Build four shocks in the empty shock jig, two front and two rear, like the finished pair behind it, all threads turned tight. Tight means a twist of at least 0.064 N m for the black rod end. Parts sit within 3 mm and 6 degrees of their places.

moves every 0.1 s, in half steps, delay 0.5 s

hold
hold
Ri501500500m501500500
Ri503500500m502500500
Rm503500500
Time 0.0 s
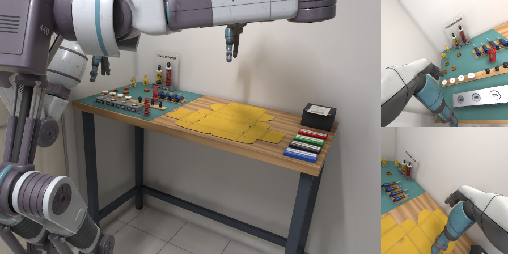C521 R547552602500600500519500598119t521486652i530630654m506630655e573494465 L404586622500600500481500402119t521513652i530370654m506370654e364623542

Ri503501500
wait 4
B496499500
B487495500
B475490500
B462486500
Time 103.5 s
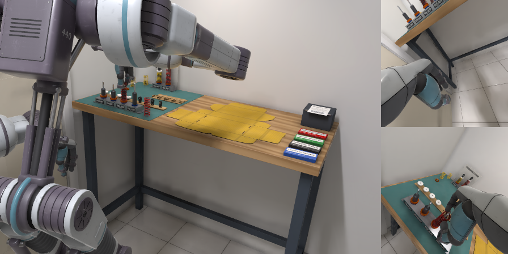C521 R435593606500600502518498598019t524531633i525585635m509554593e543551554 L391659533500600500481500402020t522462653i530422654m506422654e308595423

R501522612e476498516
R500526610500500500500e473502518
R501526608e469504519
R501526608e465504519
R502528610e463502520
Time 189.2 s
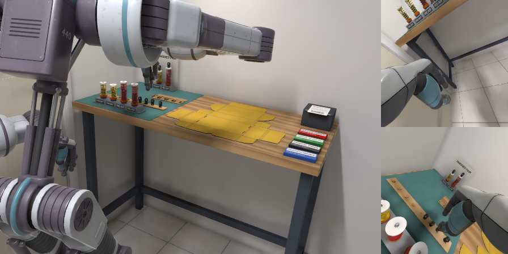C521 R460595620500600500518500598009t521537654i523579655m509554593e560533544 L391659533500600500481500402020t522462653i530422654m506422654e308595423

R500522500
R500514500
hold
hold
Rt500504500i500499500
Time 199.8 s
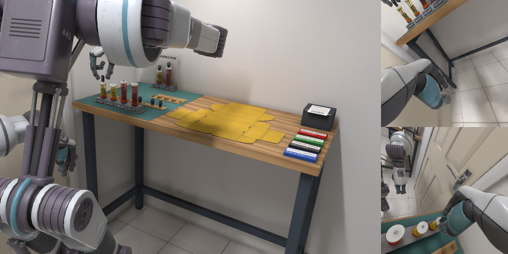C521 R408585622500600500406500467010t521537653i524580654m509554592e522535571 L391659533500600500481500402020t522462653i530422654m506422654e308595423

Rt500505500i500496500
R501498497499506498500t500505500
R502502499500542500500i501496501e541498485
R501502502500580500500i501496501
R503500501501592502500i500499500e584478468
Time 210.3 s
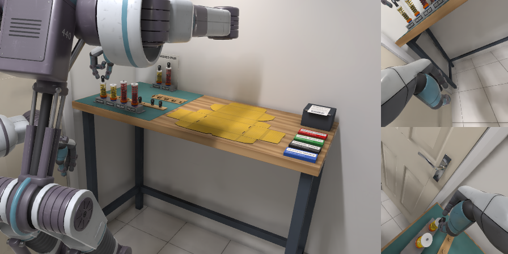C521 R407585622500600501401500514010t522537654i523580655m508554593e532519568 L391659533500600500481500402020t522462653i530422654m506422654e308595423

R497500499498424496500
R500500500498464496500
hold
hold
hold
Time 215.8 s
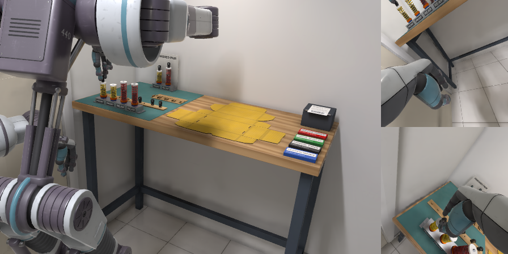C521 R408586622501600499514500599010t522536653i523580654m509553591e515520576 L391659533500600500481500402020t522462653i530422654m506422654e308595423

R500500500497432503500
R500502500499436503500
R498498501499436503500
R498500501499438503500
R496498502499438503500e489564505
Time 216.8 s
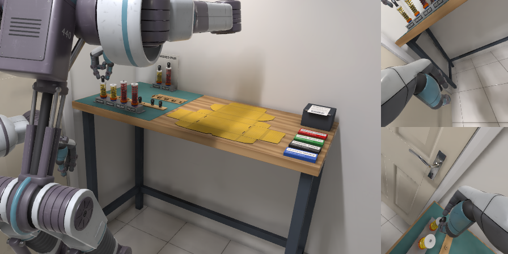C521 R408585621500600501404500528010t522536653i523580654m509554593e534513567 L391659533500600500481500402020t522462653i530422654m506422654e308594423

R497500497499398498500t500501500e398490540
R497498499499396498500t500499500i500501500
R497498499498396496500t500502500i500498500e390472537
R499500498498408496500t500503500i501496500e406460530
R500498500500446496500i500496500
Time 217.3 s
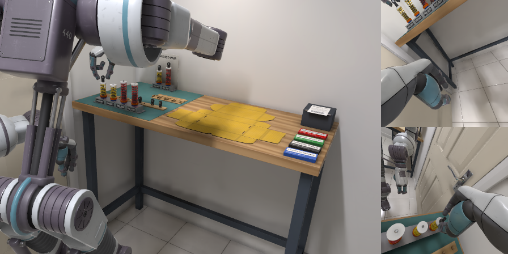C521 R407585621499600500410499456010t522536653i523580654m509554593e521538571 L391659533500600500481500402020t522462653i530422654m506422654e308595423

R500496500500494496500t500503500i501496500e491476504
R502502499501552497500t500503500i500496500e545490494
R503500501501594497500
R505502502500612500500t499503500i500496500
R503500501499614503500t499503500
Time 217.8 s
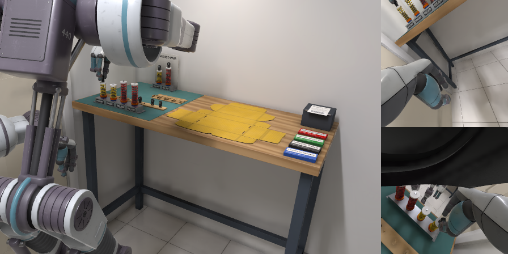C521 R407585621498600500475499403007t522539653i524577655m509554593e497533579 L391659533500600500481500402020t522462653i530422654m506422654e308595423

R501500502502608504500t501503499i501497499
R500500500502602504500t503510497i502490496m500500496e599478461
R500500500502588504500t503517494i503483493e583430470
R502498499502576504500t503517494i503483493m500499496e558402483
R502498499502568504500t501516495m500500496e541412485
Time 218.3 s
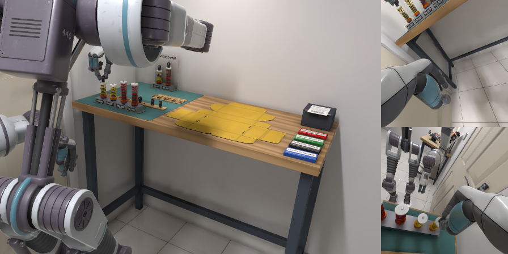C521 R407586621501600500423501437001t521542653i524572655m509554593e509532576 L391659533500600500481500402020t522462653i530422654m506422654e308595423

R502500499502566504500i502485495m500500496
R502498499502564504500t501515495m500500496
R502498499501562502500m500500496e512480493
R502498499502562499500t501516495i503483494m500500496
R500500500502566499500
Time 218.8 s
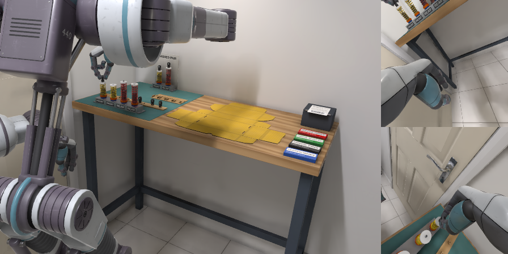C521 R407586621501600499401501513000t522545652i525569653m509554589e530521569 L391659533500600500481500402020t522462653i530422654m506422654e308594423

R500498500502570499500m500500496
R500498500503574501500e477512514
R499498503503584501500
R501498502502596499500i503484494m500501499e439512531
R500498500501604497500
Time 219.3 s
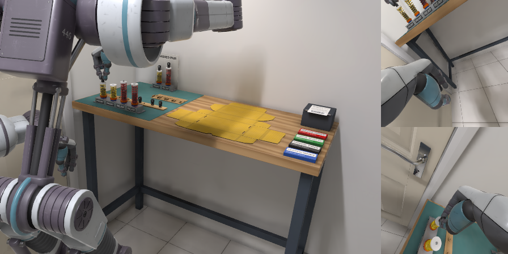C521 R408586621500600499424501565000t522545652i525568654m509554582e534511567 L391659533500600500481500402020t522462653i530422654m506422654e308595423

R498498501501610497500t501516495i502485494e398514542
R497498499501592497500t501508497i501492497
R499498498502558495500t500499500i499500500m500499500
R501500497502528495500i500501500
hold
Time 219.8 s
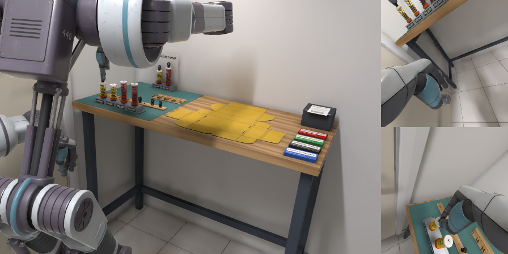C521 R409586621498600499489501599000t522545652i525568654m509555579e527515571 L391659533500600500481500402020t522462653i530422654m506422654e308595423

R500498500t500500499i500501500
Rt500499500
Rt500495500i500505500m500500501
Rt500492501i499509500m500500506
hold
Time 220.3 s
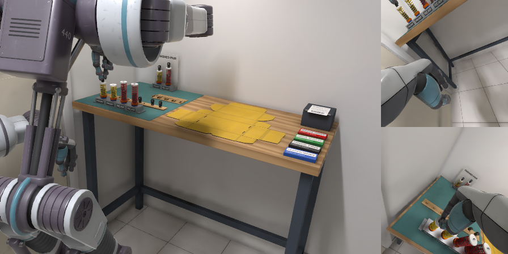C521 R409586621499600500545500589000t522543653i524570655m509555579e510519578 L391659533500600500481500402020t522462653i530422654m506422654e308595423

Rt500497500m500500510
hold
R500500500498474501500m500500506e525486492
R498500501498434501500
R500500500500406500500m500500503e588478468
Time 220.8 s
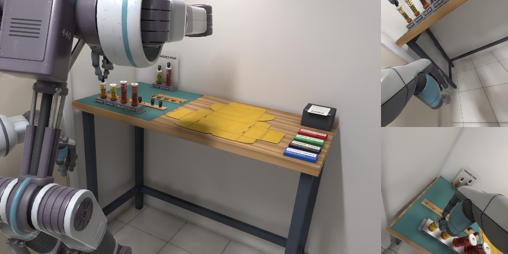C521 R409586621500600500545500589008t522538653i524577655m509554582e509519578 L391659533500600500481500402020t522462653i530422654m506422654e308595423

R502502499501396502500
R502498499499398503500e585484460
R500500500499404503500
R498500501499412503500e546464475
R499502498499424503500
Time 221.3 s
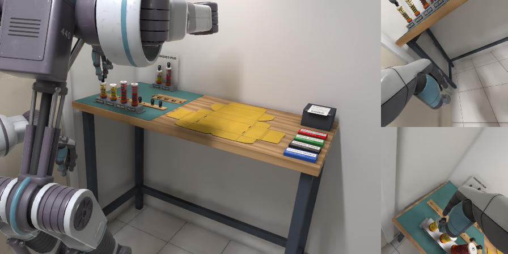C521 R408586622501600499516500599011t522536653i523580655m509554591e514516576 L391659533500600500481500402020t522462653i530422654m506422654e308594423

R498496501499434503500e516472491
R500502500497438503500
R501498502497438503500
R499498503499440503500
R498500501499442503500e494562502
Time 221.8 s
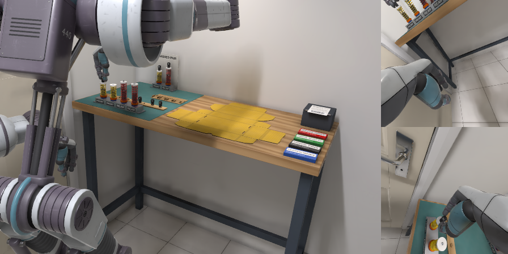C521 R408586621502600500436501576011t522536653i523580655m509554593e532511568 L391659533500600500481500402020t522462653i530422654m506422654e308594423

R497500499498436501500e484606504
R497502499498428501500e466632507
R499504498497422499500e444620512
R498500501499414498500
R497498499499404498500i500499500
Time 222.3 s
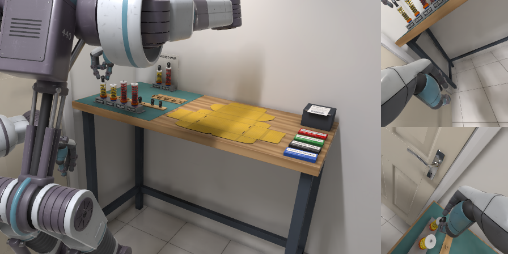C521 R407585621500600501405500531011t522536653i523580655m509554593e533509568 L391659533500600500481500402020t522462653i530422654m506422654e308595423

R497500497499398498500
R497500499498396496500t500505499i501494499m500500498e391484541
R497500499498396496500t500501500i500498500m499500500
R497498499500400496500t499503500i500496500e398462531
R500500500500434496500i500498501m500500501e433460521
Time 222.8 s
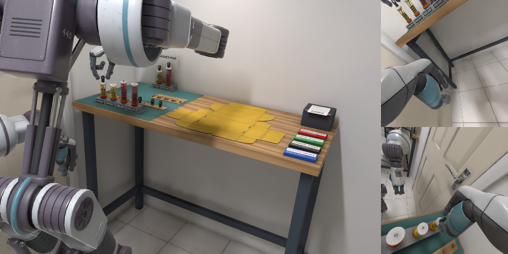C521 R408585621499600501408499461011t522536653i523580655m509554593e523536570 L391659533500600500481500402020t522462653i530422654m506422654e308594423

R500498500500478496500t499502501i500496501
R503500501500538496500t500503500i500495500e531484496
R503500501501584497500t500504501
R505500502500608500500t500505500
R503502501501614502500t500504500i500499500
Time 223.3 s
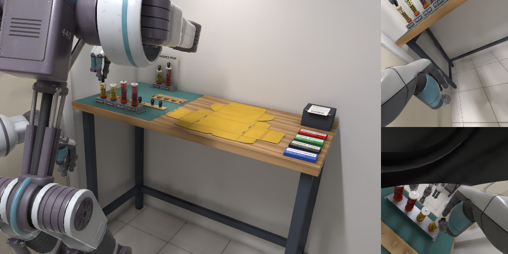C521 R407585620498600500474499404006t522539653i524576655m508554593e498533579 L391659533500600500481500402020t522462653i530422654m506422654e308595423

R501500502501610502500t501505498i501494498m500500499
R501500502501602502500t502511496i502486495m500500496e599492461
R500500500502592504500t502514495i503483494
R502498499502582504500t502514495m500500496e567468473
R502498499502574504500t502517494i503483493m500500496
